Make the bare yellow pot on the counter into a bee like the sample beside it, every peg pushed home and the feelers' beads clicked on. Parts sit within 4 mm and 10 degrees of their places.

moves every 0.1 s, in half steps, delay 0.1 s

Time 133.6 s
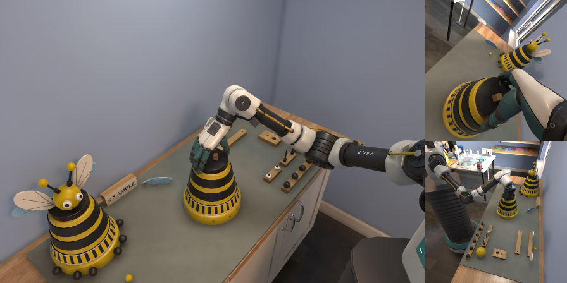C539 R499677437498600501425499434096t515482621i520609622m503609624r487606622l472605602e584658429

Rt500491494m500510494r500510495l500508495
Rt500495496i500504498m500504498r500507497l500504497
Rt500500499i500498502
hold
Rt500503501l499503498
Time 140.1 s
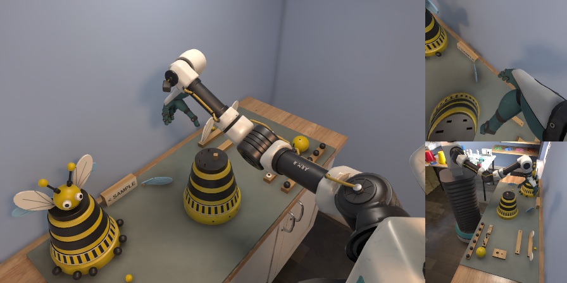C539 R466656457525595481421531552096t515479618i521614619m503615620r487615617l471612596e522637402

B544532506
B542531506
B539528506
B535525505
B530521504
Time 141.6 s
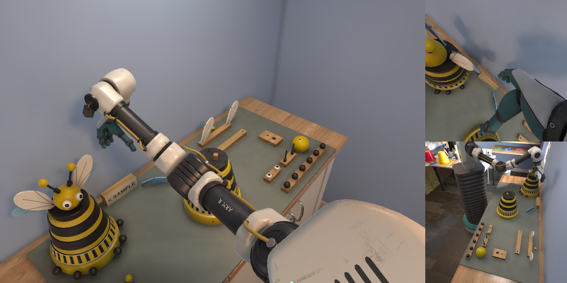C539 R426656431525595482419531550096t515479618i521614619m503615620r487615617l471612596e486637379

hold
hold
hold
hold
hold
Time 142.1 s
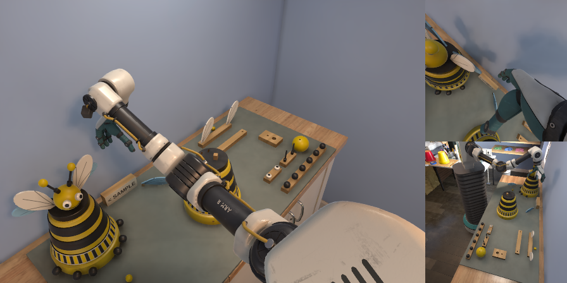C539 R426656430525595482419531550096t515479618i521614619m503615620r487615617l471612596e486637379

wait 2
Rt500501501i500499501m501499501r500498500
Rt500503502i501497503m501497502r500477503l501492505
Rt500506504i502494504m502494504r501444491l503460510
Rt500508504i502493504m502493504r502431461l507432490
Ri501494503m502494504r502452451l506438462
Rr502480463l506467456
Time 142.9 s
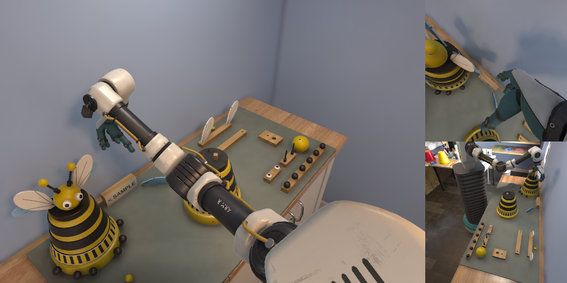C539 R426656430525595482419531550096t515485622i523608623m506609624r489548596l474555600e486637379

Rm500498501r501497486l502494471
Rr500499496
Rr500500498l500501497
R504498498t500505501i500492501m500494499r500500495l500500498
R508512507501506502500t500512501i500485501m500488499r500500496l500500499
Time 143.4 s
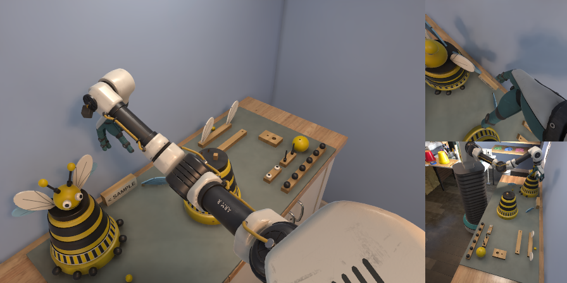C539 R426656430525595482419531550096t515488623i523606624m506606626r490540570l479539561e486637379

R514530520503512501500t500512501i500486501m500489500
R524548537504522503500t500513500i501489500m500487500
R532558549507528506500t500512500i501489500m500487500
R536560552508534507500t500513500i500489500m500488500
R535556550509534509500t500513500i500489500m500488500
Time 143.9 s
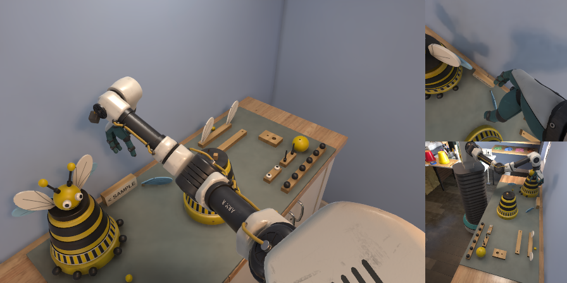C539 R429665438521596481426528561068t515505624i524586626m506588625r490540566l479539560e493641382

R532554544509536509500t500511500i500488500m500488500
R531554541511536508500t500510500i500488500m500488500
R526556536510536506500t500509500i500494500m500488500
R522556532510534506500t500509500i500494500m500495500
R517560527512534506500t500503500m500496500
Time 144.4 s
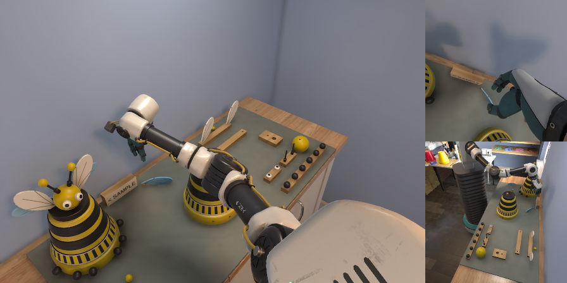C539 R437682451508598484450517585031t515523624i524569626m506568625r490540566l479539560e508645386

R517562525514534507500t500503500m500498500
R510566522514534507500t500502499i500498499
R505570520514532507500t501510497i499494498m500495498r500501498l500500498
R499574512513528505500t500503499i500498499m500499499r500500499l500500499
R496570506512524506500t500508498i499496499m500496498r500500498l500500498
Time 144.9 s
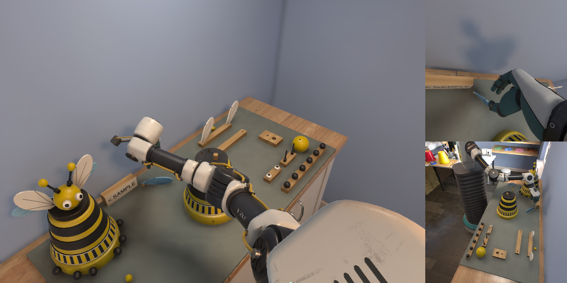C539 R439700458499600494476505597017t516531623i523562624m506564624r490540565l479539559e505655381

R496556500509516505500t501512497i499494499m500494498r500500497l501500497
R499538498505508502500t501515495i499493498m500493497
R501516497504504500500t499492502i501505501m500504502r500500502l500500502
R503502496t499487504i501508502r500500502
Rr500500502
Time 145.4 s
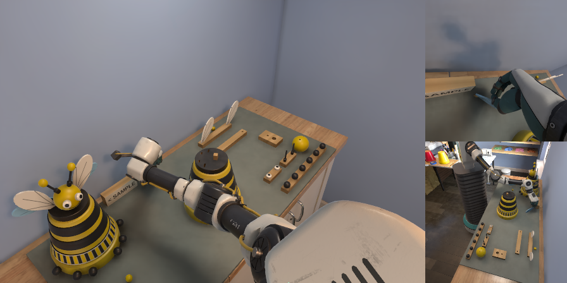C539 R438711459497600500485500599001t516542620i523557623m506558622r490540563l479539556e501659376

Rr500500501
hold
Rr500500501
Rt500499500
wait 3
R504512494
R504530494498500501500
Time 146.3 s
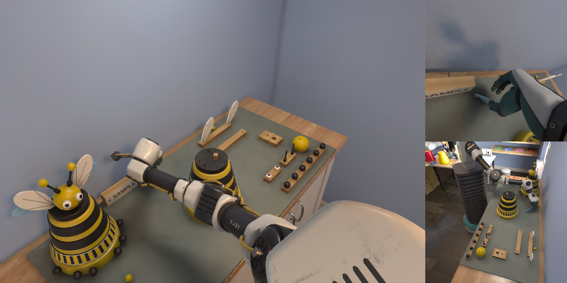C539 R438711459497600500486499599022t515528624i524565625m506565625r490540566l478539559e501659376

R502536495
R500530496
R501526497
R502524495
R502514495
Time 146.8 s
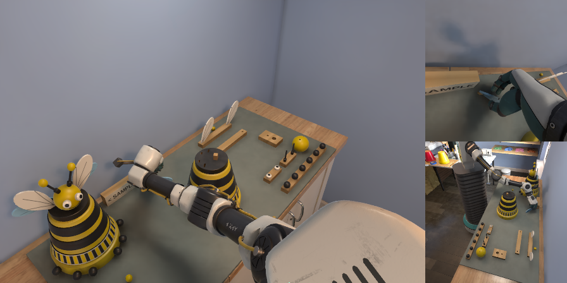C539 R438720459496600499486500599022t515528624i524565625m506565625r490540566l478539559e496660373

hold
hold
R505494496t500504500i500496500m500496500
hold
Rt500504500i500495500m500495500
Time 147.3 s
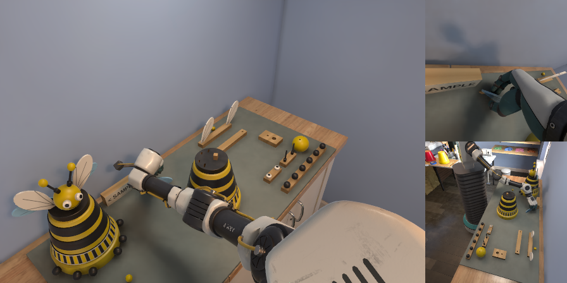C539 R438722459496600499486500599019t515530624i524563625m506563625r490540566l478539559e494660372

Rt500504500i500495500m500495500
Ri500495500m500495500
Rt500503500i500495500m500495500
Rt500504500i500495500m500495500
Ri500495500m500495500
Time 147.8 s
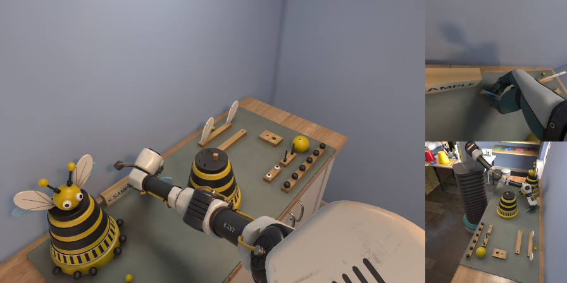C539 R438722459496600499486500599007t515534624i524556625m506556625r490540566l478539559e494660372

Rt500504500i500495500m500495500
Rt500504499i499498499m500498499
Rt501512496i498496498m500496497r500501498l501500498
Rt502520492i498493496m499493495r500500497
Ri498491496m499492495l501500497
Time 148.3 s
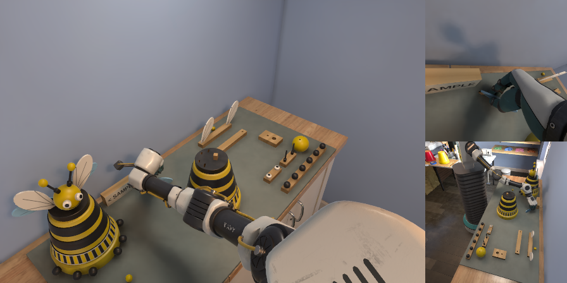C539 R438722459496600499486500599001t515537624i523553626m506553625r490541565l479539558e494660372

Rt502519493i498489496m499490495r500500497
Rt501518493r500500497l501500498
Rr500500497l501500498
Rr500500497l500500498
hold
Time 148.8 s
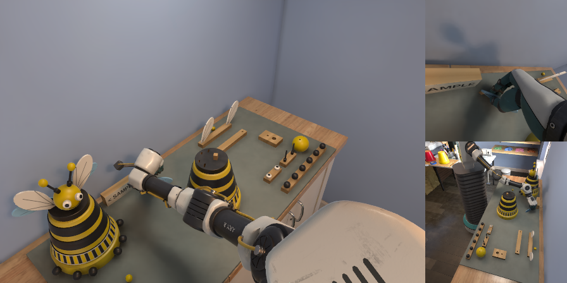C539 R438722459496600499486500599000t515538624i524553626m506553625r490540561l479539555e494660372

Rr500501497l500500498
hold
R506492493
Rr499501499l500501499
hold
hold
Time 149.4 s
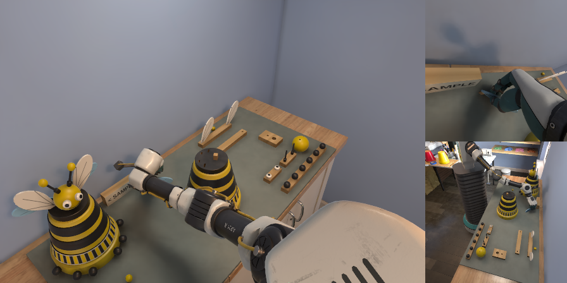C539 R438722459497600500486500599000t515538624i524553626m506553625r490541557l479540552e496661373

R503474496r500501499l500501499
R503452496
R509434496502494499500
R514424493501488497500
R520410495503478496500
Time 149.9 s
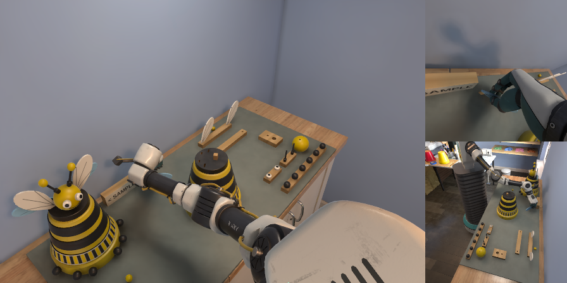C539 R438713459497600500483499599000t515538624i524553626m506553625r490542556l478541551e505659378

R518402496503470496500
R505400496504462494500
R488404497504460494500
R471406500504460494500
R465408501504460494500
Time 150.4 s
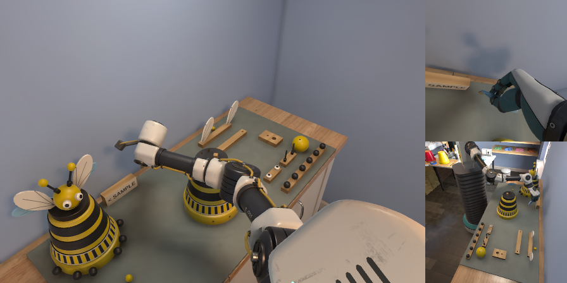C539 R440692459501600503459498591000t515538624i524553626m506553625r490542556l478541551e516648387

R463408498504460494500
R468408493504462494500
R474408488504464494500
R484412485504468494500
R491428486503478496500
